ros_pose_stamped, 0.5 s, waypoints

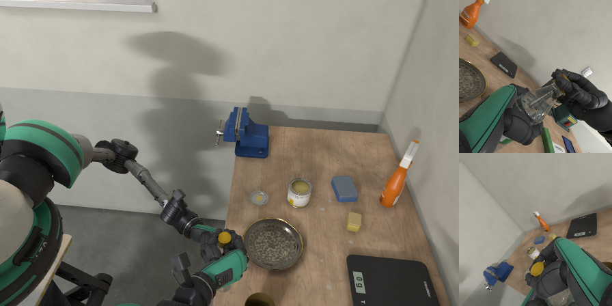R 509 92 240, -19 94 -29, 98 20 2, 0, tips 19 31 122, 18 47 121, 6 46 60, -10 42 56, -22 41 51. L 506 46 157, 28 -96 -7, -96 -28 4, 23, tips 15 -33 121, 22 -76 124, 4 -67 124, -12 -73 120, -28 -102 103. Camera 568 -348 888, -9 74 -67, 99 12 0
right_pose: {position: {x: 0.5089, y: 0.0916, z: 0.2399}, orientation: {x: -0.502, y: -0.626, z: -0.382, w: 0.459}}
right_gripper: {position: 0.0004}
right_thumb: {thumb_x: 0.0185, thumb_y: 0.0313, thumb_z: 0.1224}
right_index: {index_x: 0.0179, index_y: 0.0475, index_z: 0.1213}
right_middle: {middle_x: 0.0057, middle_y: 0.0461, middle_z: 0.0602}
right_ring: {ring_x: -0.0104, ring_y: 0.0424, ring_z: 0.0559}
right_little: {little_x: -0.0219, little_y: 0.0414, little_z: 0.0510}
left_pose: {position: {x: 0.5060, y: 0.0457, z: 0.1565}, orientation: {x: 0.594, y: -0.428, z: 0.538, w: 0.418}}
left_gripper: {position: 0.0231}
left_thumb: {thumb_x: 0.0146, thumb_y: -0.0334, thumb_z: 0.1213}
left_index: {index_x: 0.0216, index_y: -0.0762, index_z: 0.1238}
left_middle: {middle_x: 0.0041, middle_y: -0.0668, middle_z: 0.1239}
left_ring: {ring_x: -0.0118, ring_y: -0.0732, ring_z: 0.1199}
left_little: {little_x: -0.0284, little_y: -0.1016, little_z: 0.1035}

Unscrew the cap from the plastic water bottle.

right_pose: {position: {x: 0.5085, y: 0.0870, z: 0.2422}, orientation: {x: -0.495, y: -0.636, z: -0.369, w: 0.462}}
right_gripper: {position: 0.0000}
right_thumb: {thumb_x: 0.0210, thumb_y: 0.0749, thumb_z: 0.0974}
right_index: {index_x: 0.0257, index_y: 0.0143, index_z: 0.0967}
right_middle: {middle_x: 0.0062, middle_y: 0.0446, middle_z: 0.0631}
right_ring: {ring_x: -0.0106, ring_y: 0.0428, ring_z: 0.0557}
right_little: {little_x: -0.0212, little_y: 0.0406, little_z: 0.0512}
left_pose: {position: {x: 0.5054, y: 0.0459, z: 0.1565}, orientation: {x: 0.589, y: -0.440, z: 0.530, w: 0.423}}
left_gripper: {position: 0.0082}
left_thumb: {thumb_x: 0.0197, thumb_y: -0.0688, thumb_z: 0.1047}
left_index: {index_x: 0.0202, index_y: -0.0565, index_z: 0.1208}
left_middle: {middle_x: 0.0042, middle_y: -0.0616, middle_z: 0.1222}
left_ring: {ring_x: -0.0123, ring_y: -0.0673, ring_z: 0.1185}
left_little: {little_x: -0.0283, little_y: -0.1017, little_z: 0.1035}
